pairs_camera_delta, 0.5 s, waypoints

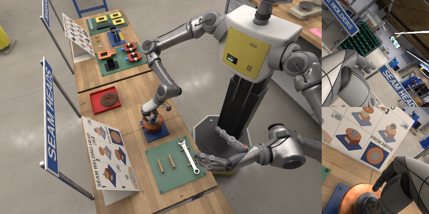R -63 73 1191, 7 60 80, -98 19 -7, 17, tips 14 25 135, 16 71 136, 7 47 80, -11 44 71. L 156 114 637, -77 -46 45, 63 -68 38, 104, tips 9 10 133, 25 -112 135, 7 -113 135, -11 -113 131. Base. Camera 1121, -7 -60 -80

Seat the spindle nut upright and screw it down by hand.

R: position x=+20 y=-16 z=+9 rotation rx=-0.1 ry=+0.0 rz=+0.1 grip=-6 thumb thumb_x=+1 thumb_y=+6 thumb_z=-1 index index_x=+0 index_y=-1 index_z=-1 middle middle_x=+0 middle_y=+0 middle_z=-1 ring ring_x=+0 ring_y=+0 ring_z=+0 | L: position x=+0 y=+0 z=+0 | base forward=+0 left=+0 turn_left=+0.0
